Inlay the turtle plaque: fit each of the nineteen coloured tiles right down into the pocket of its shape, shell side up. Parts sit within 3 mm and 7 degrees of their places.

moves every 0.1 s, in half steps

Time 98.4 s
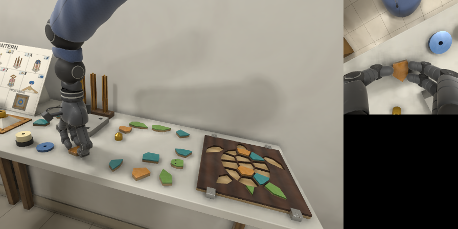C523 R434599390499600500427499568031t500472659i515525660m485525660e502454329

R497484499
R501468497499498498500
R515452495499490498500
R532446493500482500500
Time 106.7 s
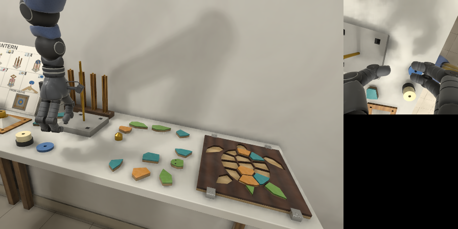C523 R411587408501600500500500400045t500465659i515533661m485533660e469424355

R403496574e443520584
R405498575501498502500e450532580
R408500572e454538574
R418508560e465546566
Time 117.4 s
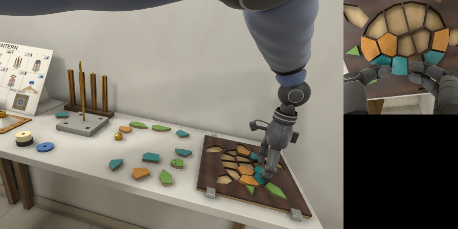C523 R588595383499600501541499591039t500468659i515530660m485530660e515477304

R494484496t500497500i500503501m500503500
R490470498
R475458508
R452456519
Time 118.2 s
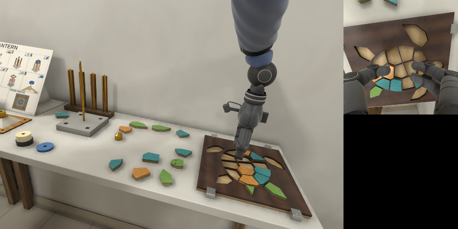C523 R566587396500600500539499592045t500465659i515533660m485533660e513466303

R392496557501498502500
R392498557501498502500
R392498557501496502500e497512535
R392496557e494506538
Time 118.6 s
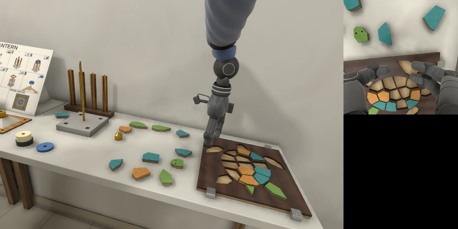C523 R546587407500600500538500593045t500465659i515533660m485533660e512466307

R392494557501498502500e491502545
R392496557501498502500e487498551
R392496557e482492555
R392496557501498502500e479486562
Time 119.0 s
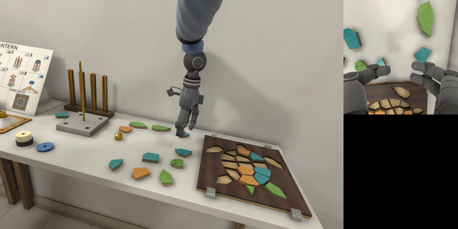C523 R520587422500600500537500593045t500465659i515533660m485533660e509464317

R392496557e473480564
R392496557501498502500e469478569
R392496557501496502500e465478570
R395496558e462478572
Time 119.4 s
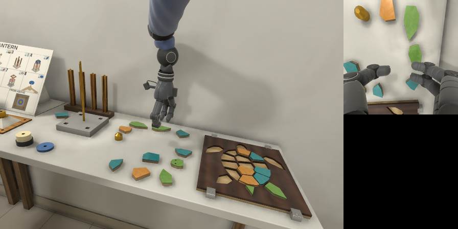C523 R500587433500600500535500594045t500465659i515533660m485533660e502458331

R398498555
R403500552
R417506545
R434512534503498501500
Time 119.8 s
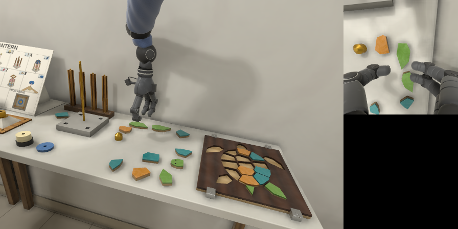C523 R478588445500600499534500594045t500465659i515533660m485533660e493453346

R460516522
R478516511
R492510502501500502500
hold
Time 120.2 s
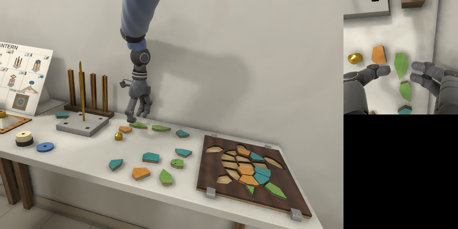C523 R474592448500600500534500594045t500465659i515533660m485533660e491454351

R499496498501500502500
hold
R499498498
R499506498
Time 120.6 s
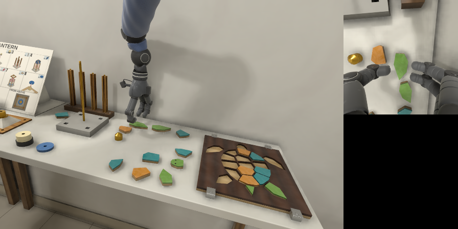C523 R474592448499600500534500594045t500465659i515533660m485533660e491454351

R499516498
R498520496
R498520496
R498514496
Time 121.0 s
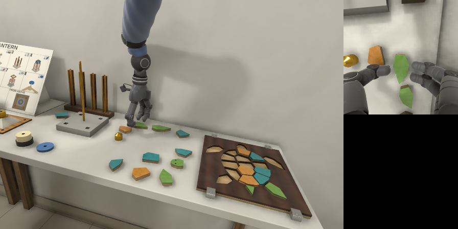C523 R474597448499600500534500594045t500465659i515533660m485533660e491456352

R497508499
R497502499
hold
hold
Rt500506500i500495500m500495500
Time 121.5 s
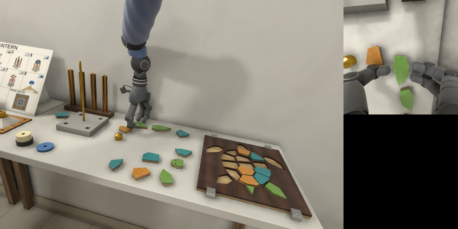C523 R474598448499600500534500594045t500465659i515533660m485533660e491457352

Rt500510500
Rt500506500i500495500m500495500
Rt500503500i500495500m500495500
Rt500497500i500499500m500499500
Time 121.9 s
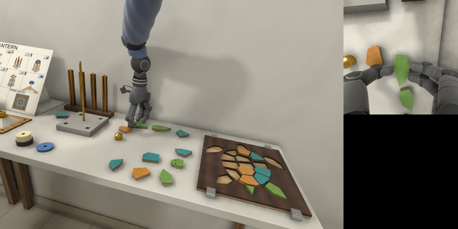C523 R474598448499600500534500594033t500472659i515528661m485527660e491457352

Rt500499499i500498499m500499499
Rt500501498i500498498
Rt500503499i500497499m500498499
hold
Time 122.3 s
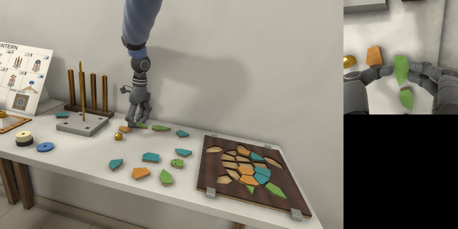C523 R474598448499600500534500594033t500472658i515527660m485526660e491457352

Rt500502500i500498500
hold
Ri500498499
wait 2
R499482498
R503468496
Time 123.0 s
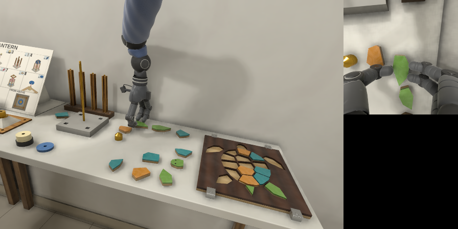C523 R474597448499600500534500594032t500471659i515527660m485526660e491457352

R518452491500504500500
R538446482500508500500
R572454469500512500500
R601472460500514500500t500503499
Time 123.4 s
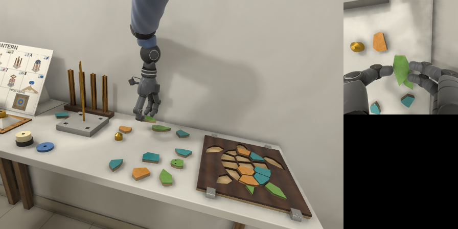C523 R486587444499600501540500592032t500471659i515527660m485526660e495455344

R617488456500516500500i500497499
R620494455499518498500t500503498m500498499
R620496455499520498500
R620496455499520498500
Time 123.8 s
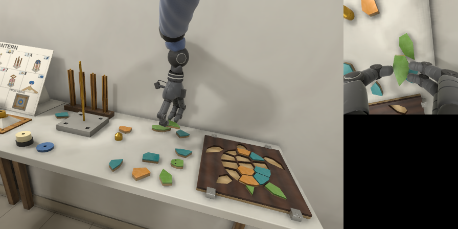C523 R511587434498600501552500586032t500471659i515527660m485526660e503460331

R619496453499522498500
R620496455499522498500
R622496454498522496500
R622494454498522496500
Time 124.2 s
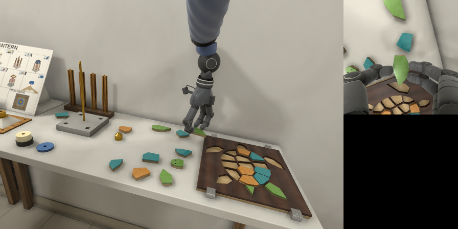C523 R537587425498600501565501576032t500471658i515527660m485526660e508466323

R622494454498524496500
R621494452501524497500
R621494452501522497500
R621496452498520496500
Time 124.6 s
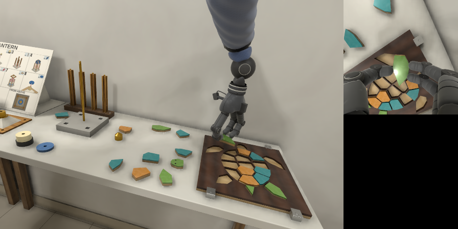C523 R564587415498600501577501564032t500471658i515527660m485526660e510471321

R620494455498520496500
R618494455501520497500e481506561
R614496455501518497500e473500571
R607494459500514496500e472512576
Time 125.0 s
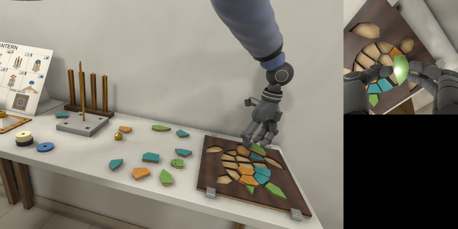C523 R586587407497600501584502554032t500471658i515527660m485526660e506471331

R593500463500512496500e481534565
R578510469500510496500e489548550
R549518478501506497500e496552533
R521522488501504497500
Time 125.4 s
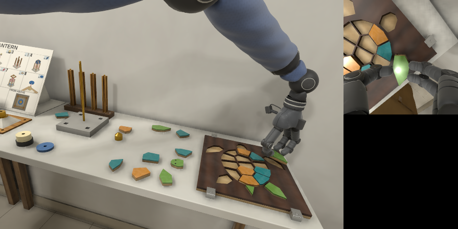C523 R604591401498600500588501547032t500471658i515527660m485526660e503476340

R504516494t500503499
R496504497i500498500m500498500
hold
hold
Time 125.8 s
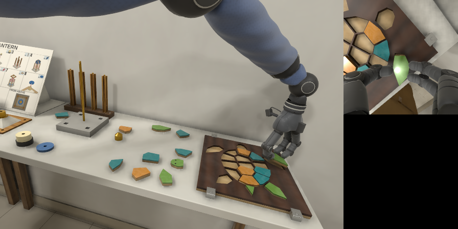C523 R605592400499600501588500547032t500472658i515527661m485526660e504478340

R495500498t500502499
R495506498
R494508496
R494508496
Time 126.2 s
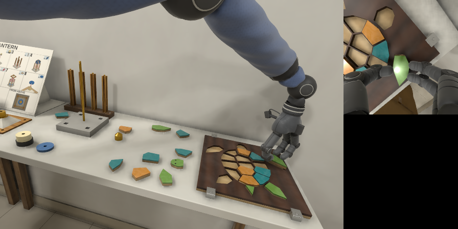C523 R604595401499600501588500547032t500472658i515527661m485526660e504479340

R494508496
R496506497
R496502497t500503499m500498499
Ri500498499
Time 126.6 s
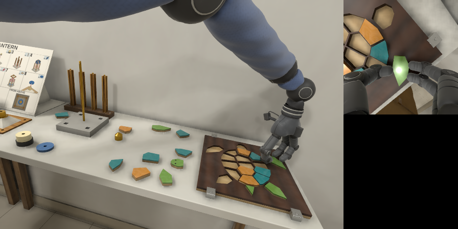C523 R604597401499600501588500547032t500471659i515526661m485526660e504480341

Ri500498499
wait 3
R494494496
hold
hold
R496494495
hold
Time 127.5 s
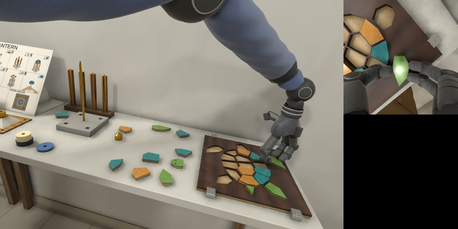C523 R604597401499600501588500547032t500471659i515526660m485526660e504480340

hold
Rt500501500i500499500m500499500
Rt500500499i500499500m500499500
Rt500498500i500502500m500502500
Rt500497500i500503500m500503500
Ri500504500m500504500
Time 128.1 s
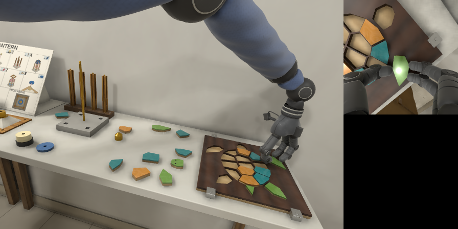C523 R604596401499600501588500547035t500470659i515528661m485527660e504480340

Rm500503500
hold
hold
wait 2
R494482496500498500500m500501500
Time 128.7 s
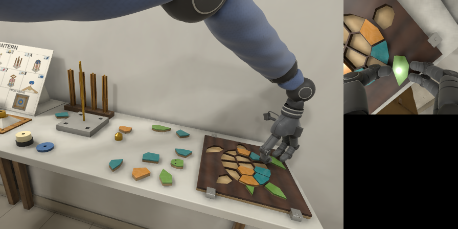C523 R604596400499600501588500547039t500468659i515530661m485530660e504480340

R491468495
R479460497502494499500
R464460495502490499500
R454464496500488500500
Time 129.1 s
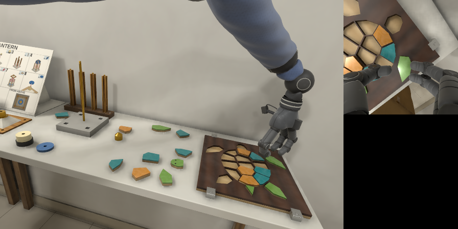C523 R599589401500600502585499552040t500468659i515530661m485531660e505472336

R449474496498486501500
R445486498498486501500
R445490496500486500500
R443490497500486500500
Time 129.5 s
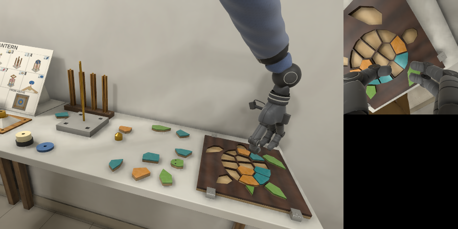C523 R589587401500600501579499561040t500468659i515530661m485531660e505463328

R434492497498482501500e495472485
R423494497498478501500e485454496
R417496498500476500500e482448495
R402494499501470502500e485454487
